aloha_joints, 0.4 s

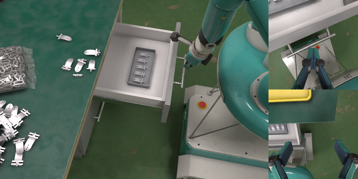R joints 2 32 76 -21 73 5, 551 -284 270, 0 0 -100, 0 -100 0, 96. L joints -25 39 142 31 -9 -31, 332 4 81, 13 -31 -94, -40 -88 24, 0. Torso joints 281. Camera 439 776 914, 6 -59 -80, -98 -18 5
[-0.428, 0.689, 2.486, 0.549, -0.159, -0.541, 0.00, 0.031, 0.562, 1.319, -0.367, 1.270, 0.080, 1.00, 0.281]

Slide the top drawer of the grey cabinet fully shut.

[-0.540, 0.765, 2.474, 0.771, -0.291, -0.692, 0.00, 0.032, 0.562, 1.318, -0.366, 1.270, 0.079, 1.00, 0.281]
